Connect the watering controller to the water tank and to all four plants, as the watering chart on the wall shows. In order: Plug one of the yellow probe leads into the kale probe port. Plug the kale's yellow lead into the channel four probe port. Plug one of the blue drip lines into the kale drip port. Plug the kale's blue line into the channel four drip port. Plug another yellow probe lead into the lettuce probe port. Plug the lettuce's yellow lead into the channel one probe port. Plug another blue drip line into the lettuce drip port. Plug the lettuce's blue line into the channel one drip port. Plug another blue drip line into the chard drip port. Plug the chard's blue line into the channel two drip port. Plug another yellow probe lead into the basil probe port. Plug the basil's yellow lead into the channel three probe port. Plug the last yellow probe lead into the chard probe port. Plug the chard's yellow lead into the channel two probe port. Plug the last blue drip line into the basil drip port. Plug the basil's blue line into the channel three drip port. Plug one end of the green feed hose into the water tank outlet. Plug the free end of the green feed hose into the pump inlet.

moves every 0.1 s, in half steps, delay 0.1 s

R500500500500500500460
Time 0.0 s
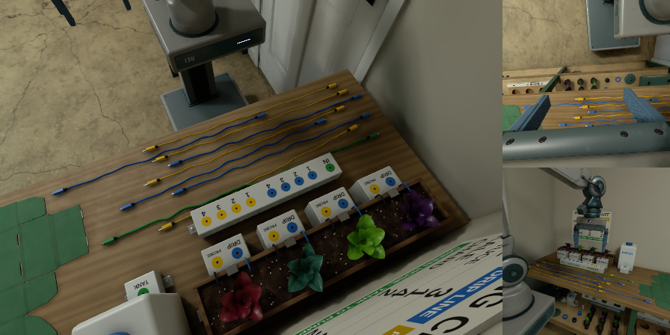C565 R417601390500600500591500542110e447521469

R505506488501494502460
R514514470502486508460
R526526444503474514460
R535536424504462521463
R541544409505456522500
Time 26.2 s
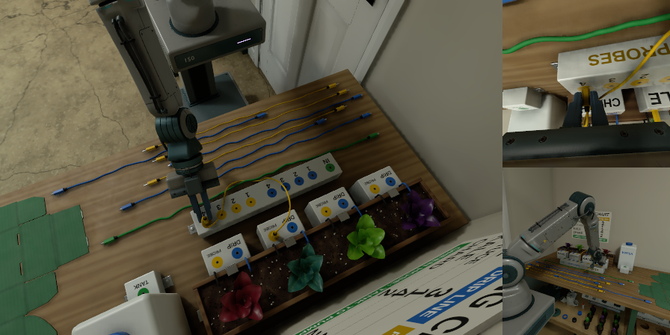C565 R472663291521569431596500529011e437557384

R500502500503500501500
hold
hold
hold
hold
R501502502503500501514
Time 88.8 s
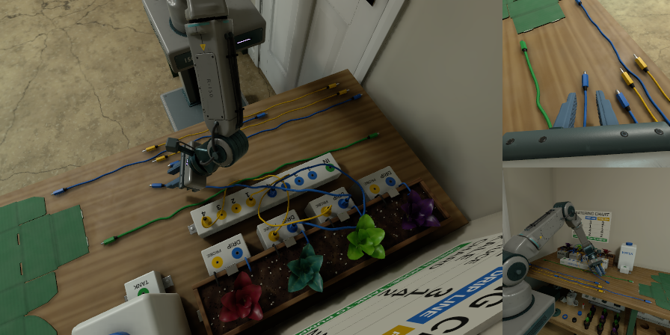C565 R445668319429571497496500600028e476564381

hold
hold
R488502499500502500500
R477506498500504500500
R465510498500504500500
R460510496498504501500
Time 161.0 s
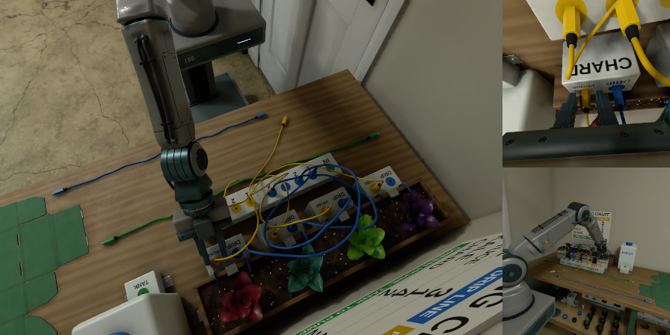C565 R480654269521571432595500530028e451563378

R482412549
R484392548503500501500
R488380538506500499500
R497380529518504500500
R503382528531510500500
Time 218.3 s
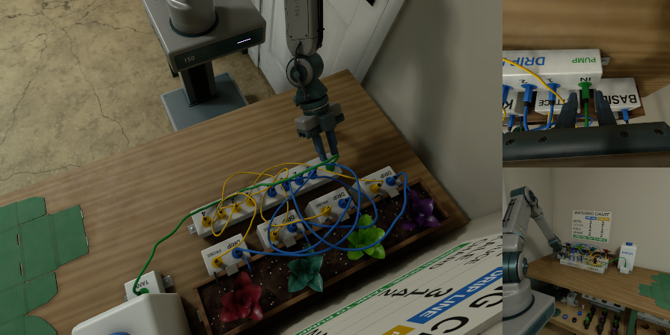C565 R549655333535570438587500549025e508547423

R481376537503500501500
R484372526505500502500
R486370516509500504500
R483370515510500506500
R472374528511500508500
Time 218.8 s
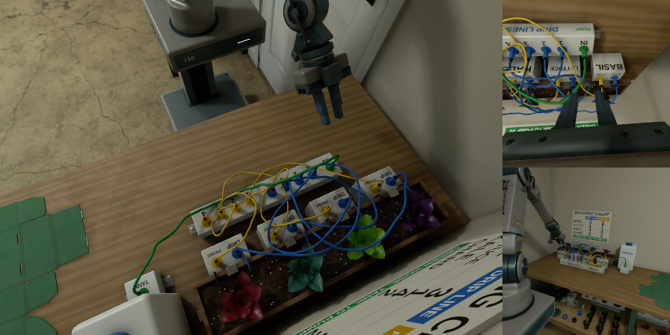C565 R544623340533574442587500550025e483529433

R459384543513500507535
R440400559513500507500
R427418568513500507500
R417436580513500507500
R410446584513500507500
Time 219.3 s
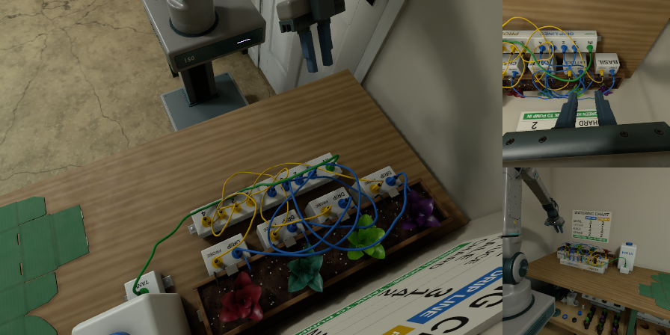C565 R529599356529581450587500550034e460521449

R408452587513500507500
R412458583513500507500
R430468565509500504500
R454480541
R478492518
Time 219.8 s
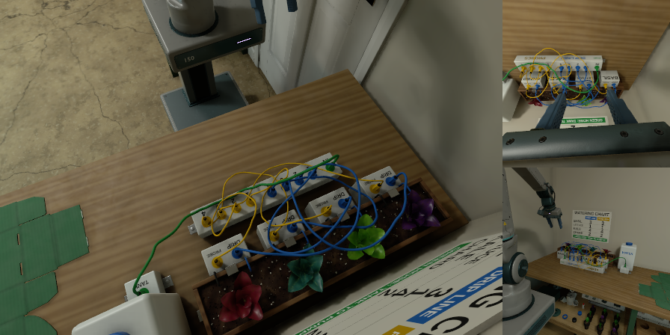C565 R510589374526586456587500550060e441521467

hold
hold
R500500500
hold
Re509500504
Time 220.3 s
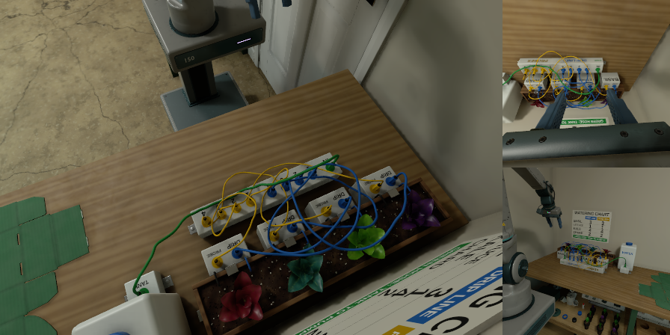C565 R509589375525586456587500550060e440521467

Re519498511
Re522498513
Re521500514
Re520502512
Re521502514
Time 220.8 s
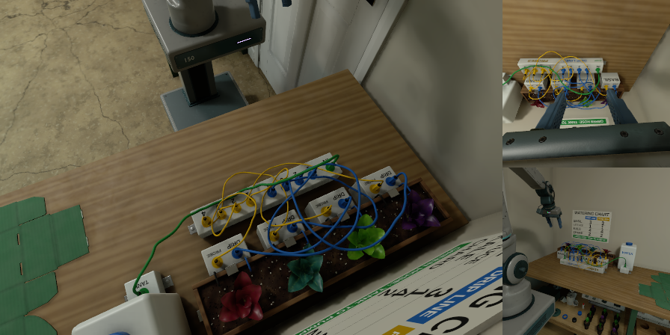C565 R509589375525586456587500550060e445521471

Re522502513
Re522502513
Re522502513
Re522502513
R496502497500500500470e522502511
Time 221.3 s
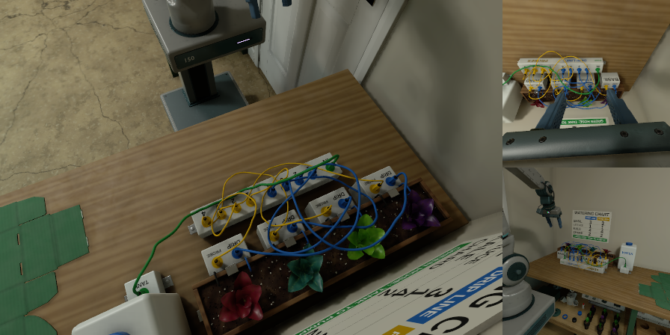C565 R509589375525586456587500550060e450522475

R489518488500502500500e516500501
R477536473497506499500
R464560455494508496500
R452578441491510496500
R447588435489512496500
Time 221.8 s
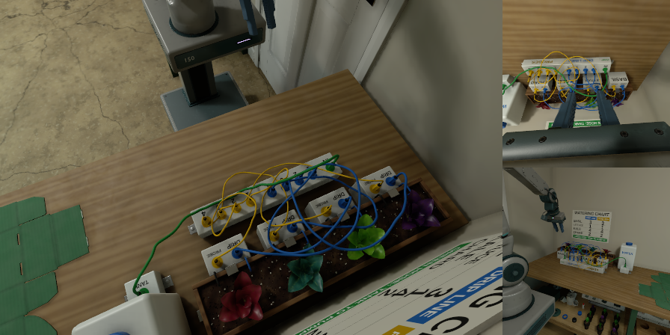C565 R502600367524584452589500545030e453521470

R445590436489514496500
R446588438489512496500
R446586438489512496500
R450582440489512496500
R455574447492510497500
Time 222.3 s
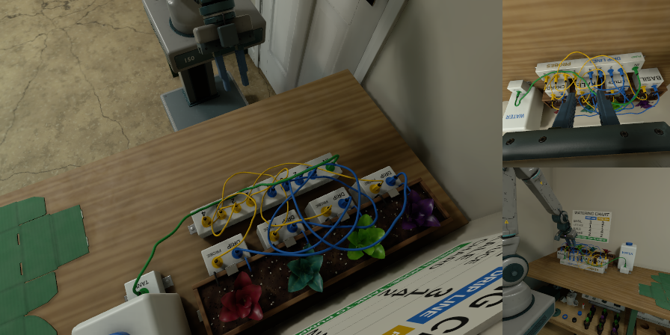C565 R489622351521579442594501535030e455521449

R457572446492510497500
R456580439491512496500
R459590433489512496500e473536372
R469594430489512496500e477548366
R477594429490512498500e482560368
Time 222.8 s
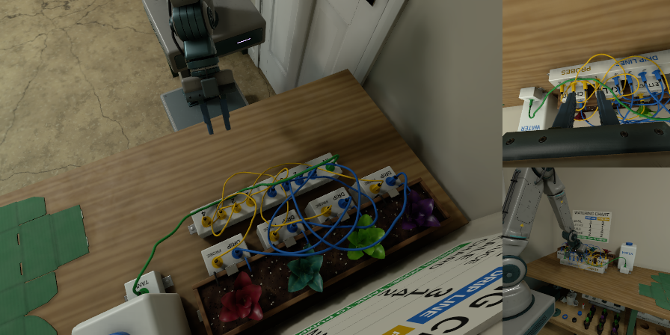C565 R479643335517574434597500526030e450528420

R492594426492508497500e492570374
R502584434e498568394
R506564450497502499500e503554427
R505536470e503534458
R505516488
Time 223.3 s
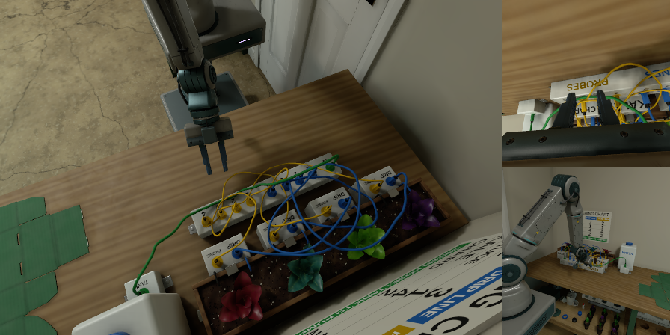C565 R478662321515571431598500522030e449543396

R503502496
hold
hold
R505506488
R509510478
R511514472
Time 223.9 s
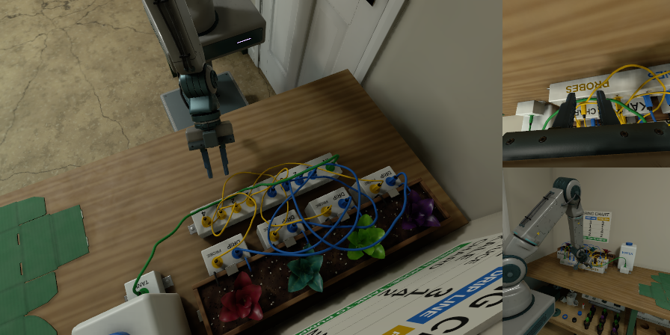C565 R479663319516571431598500522030e450544394

R511512472
R511514472
R511512474
R505508484
hold
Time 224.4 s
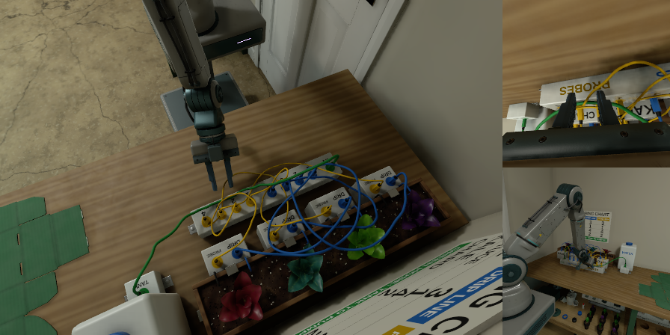C565 R482666312516571431598500522030e452548390

hold
R500500500500500500470
hold
hold
hold
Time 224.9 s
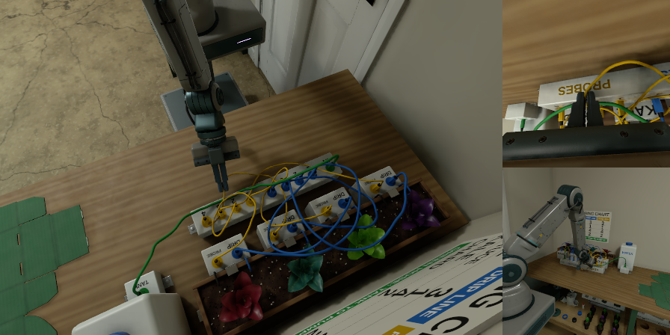C565 R482666311515571431598500522002e452549390

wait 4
R498498501
R493498499
R488498499
R487498497
R487498497
R489498496
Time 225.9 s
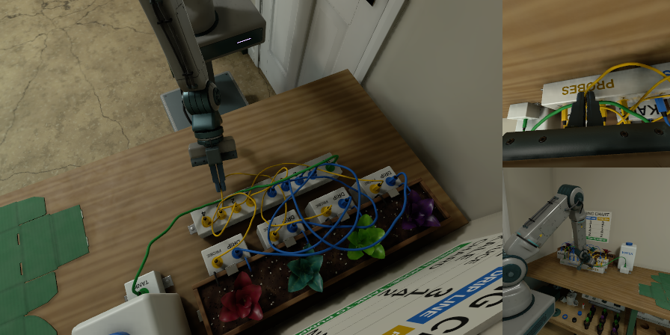C565 R480666311516571431598500522002e450548390

R487498497
R487498497
R488500499
R489500501
R487500502
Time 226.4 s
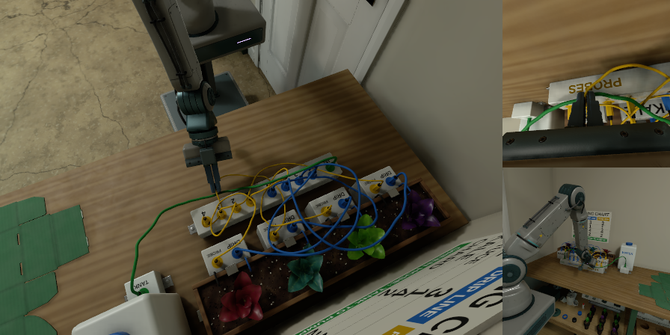C565 R477665311516571431598500522002e448548390

R487498502
R487498502
R487498502
R486500503
R485500505
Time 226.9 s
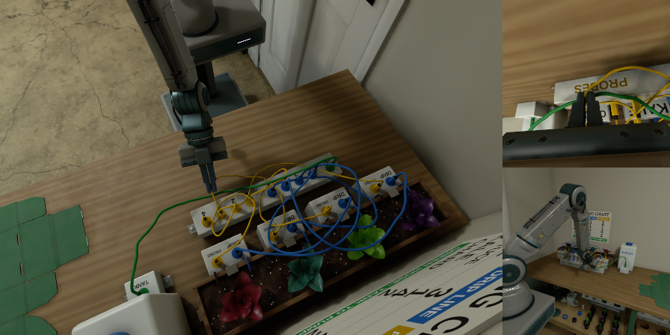C565 R474665311516571431598500522002e445548391

R488498508
R488496508
R490498507
R489500505
R491500505
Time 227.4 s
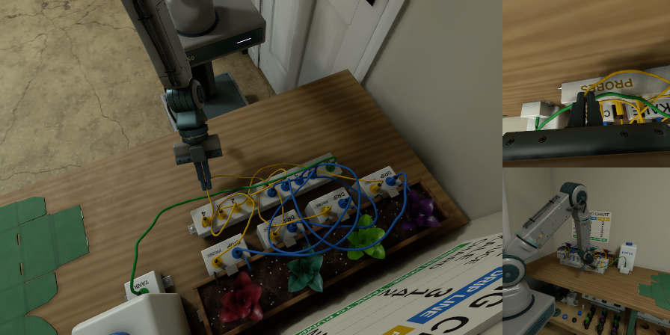C565 R471665313515571431598500522002e443547392

R493500504
hold
hold
hold
R500498500500500500522
hold
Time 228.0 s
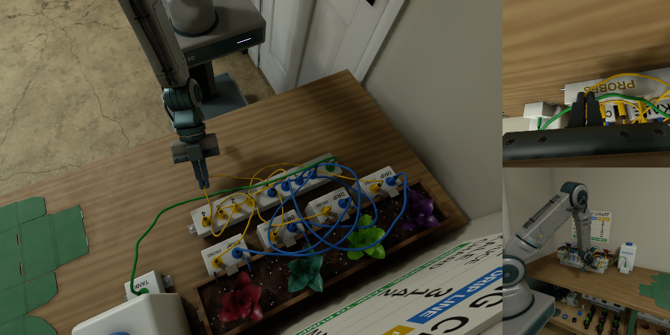C565 R470665313516571431598500522002e442547392

hold
hold
R500494500
R501482502
R506470495500498500500
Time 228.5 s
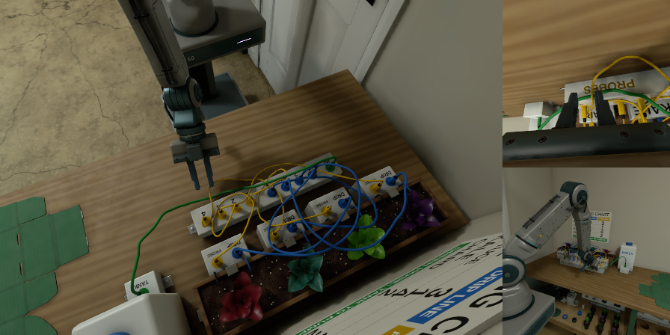C565 R470664313516571431598500522024e442546393

R518462482500492500500
R529466465500488500500
R537482454498486501500
R540494455497488499500
R530500467
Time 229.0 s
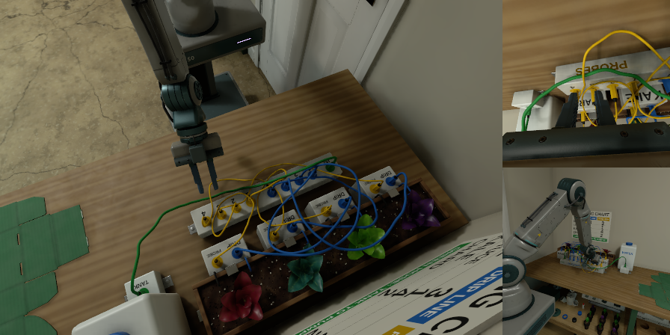C565 R476657306521570432595501530024e443546393

R517498480
R507500492
hold
hold
hold
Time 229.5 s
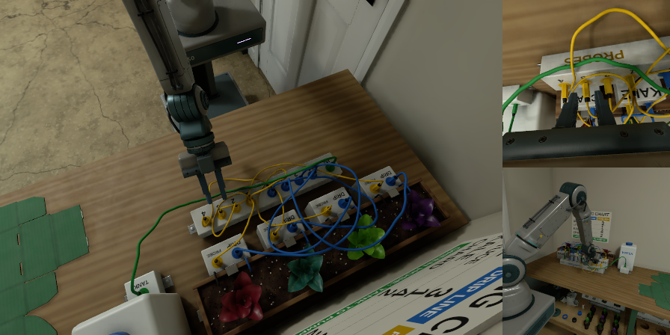C565 R479657302522570432595500531024e444547391

R503506492500500500495
R505512484
R507516478
R505516479
R506516481
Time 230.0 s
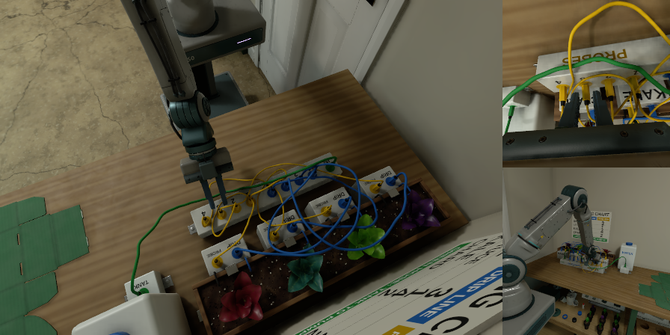C565 R480660298523570432595500531019e446551388

R504514482
R504508489
R502502495
hold
R500500500500500500481
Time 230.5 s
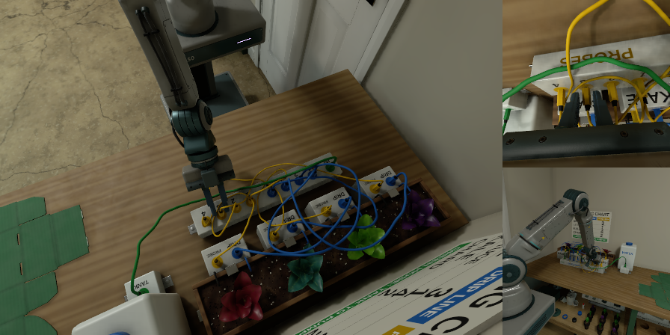C565 R481662296522570432595500531019e446553386

hold
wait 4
R501502502
R500506500
R500510500
R500514500
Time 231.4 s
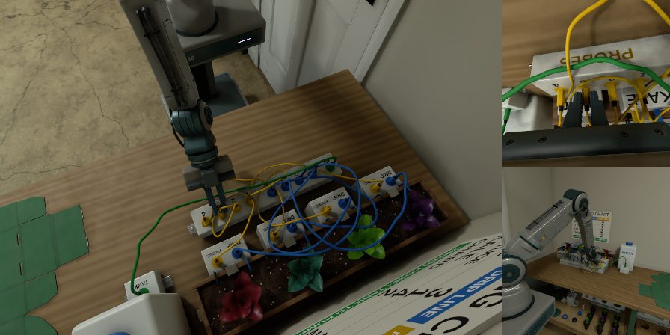C565 R481662296522569432595500531011e446553386

R500518500
R500520500
R500520500
R500524500
R501502497500500500500
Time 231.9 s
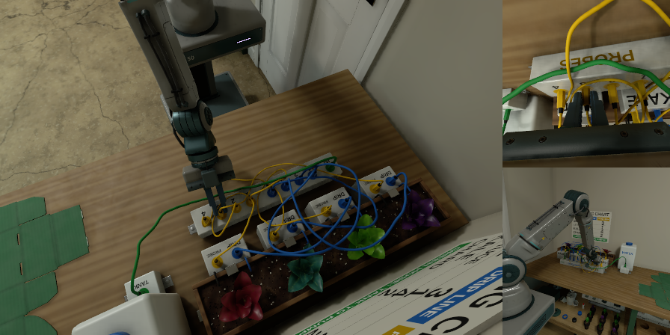C565 R481663296523568431595500531011e446554385

R500502500503500501500
hold
hold
hold
hold
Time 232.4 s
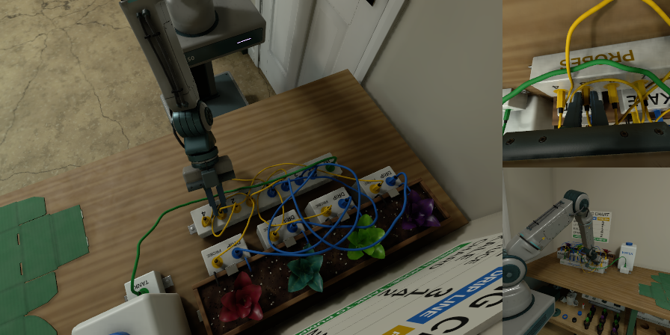C565 R481663296523569431595500531011e446554385

R500502500503500501514
hold
hold
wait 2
R496488513
R490468530
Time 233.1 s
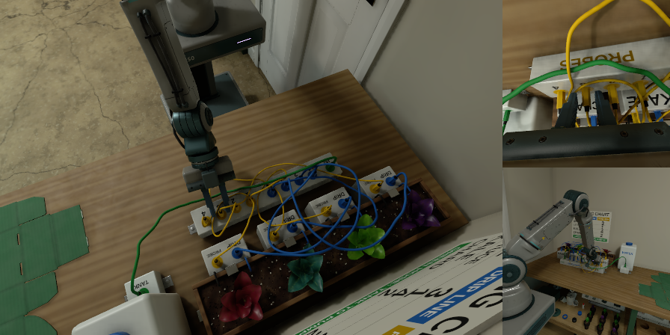C565 R481663296522570432595500531025e446553386

R486434543
R484404548
R485384541
R489376532503500501500
R493374522507500501500
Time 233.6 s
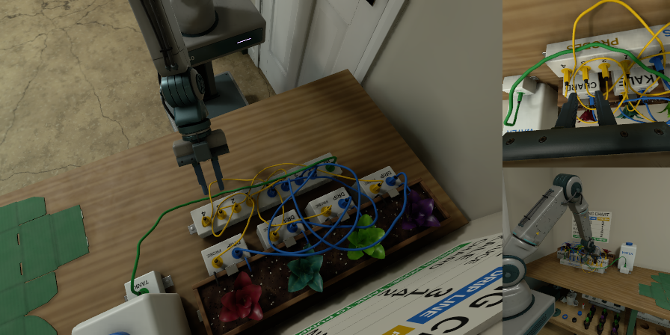C565 R477642306522570432595501531025e445536405

R494374519513500503500
R489376526513500504500
R485382541513498504535
R475394562513498504500
R466406580515500503500
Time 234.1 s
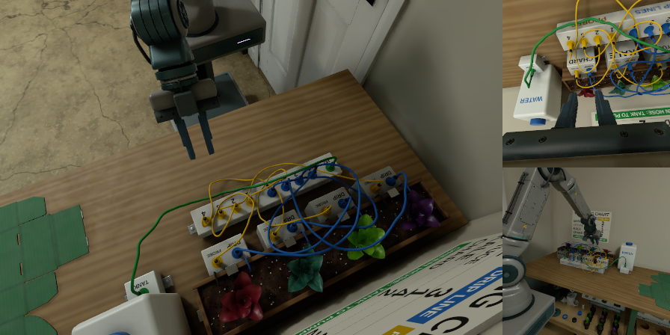C565 R475611314520577439595500532049e447525429

R461424596516500505500
R459436604514500506500
R454448609513500504500
R453452611515500503500
R461462596513500503500
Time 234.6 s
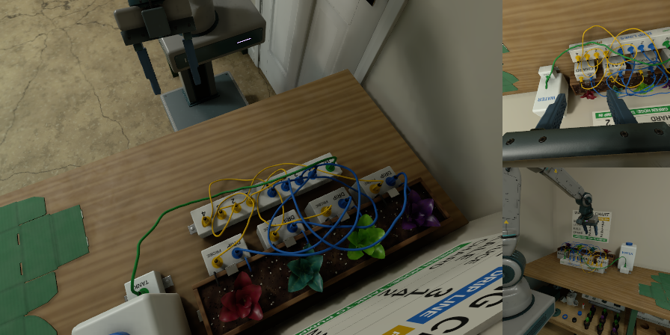C565 R464594340517584449595500531060e455520457

R472472568
R484486535
R493496513
hold
hold
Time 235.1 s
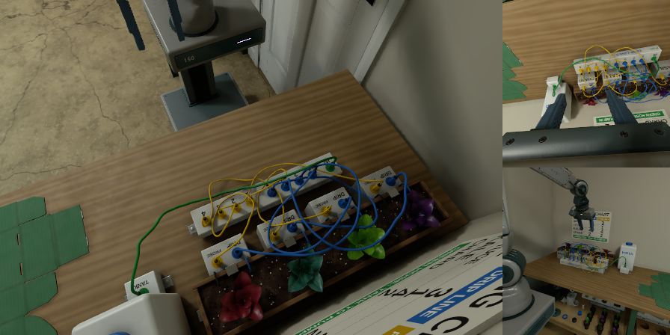C565 R460588352516587452595500531060e459521465

hold
hold
hold
hold
hold
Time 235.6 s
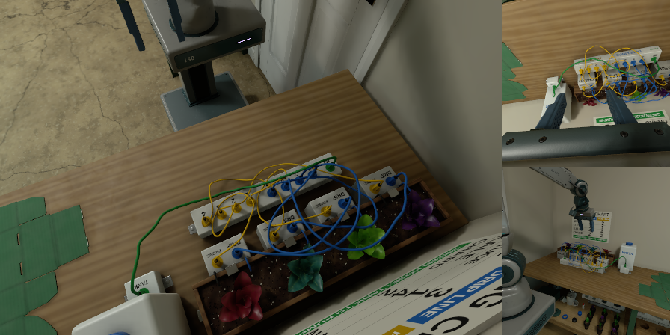C565 R460588352516587453595500531060e459520465

hold
hold
hold
hold
hold
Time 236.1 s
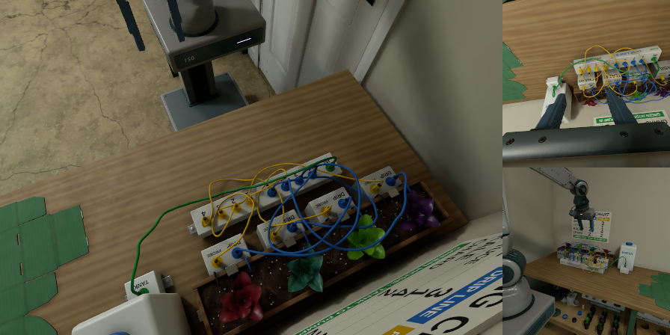C565 R460588352516587453595500531060e459520465

done
